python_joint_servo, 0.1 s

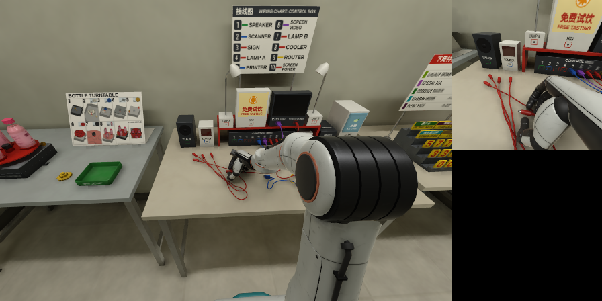R joints 3 13 120 -95 -23 132, 662 103 5, 9 51 -86, 99 -17 0, 11, tips 25 43 155, 25 90 156, 9 62 105, -14 57 94, -30 55 85. Torso joints 341. Base. Head -3 37. Camera 28 152 622, 80 -4 -60, -5 -100 0
arm.servo_j([0.052, 0.222, 2.093, -1.650, -0.407, 2.307])
arm.gripper.move(0.011)
arm.move_thumb(0.025, 0.043, 0.155)
arm.move_index(0.025, 0.090, 0.156)
arm.move_middle(0.009, 0.062, 0.105)
arm.move_ring(-0.014, 0.057, 0.094)
arm.move_little(-0.030, 0.055, 0.085)
torso.move(0.341)
base.move(0.000, 0.000, 0.000)
head.move(-0.051, 0.644)

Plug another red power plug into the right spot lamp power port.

arm.servo_j([0.058, 0.226, 2.088, -1.657, -0.424, 2.309])
arm.move_thumb(0.025, 0.044, 0.155)
arm.move_middle(0.009, 0.061, 0.105)
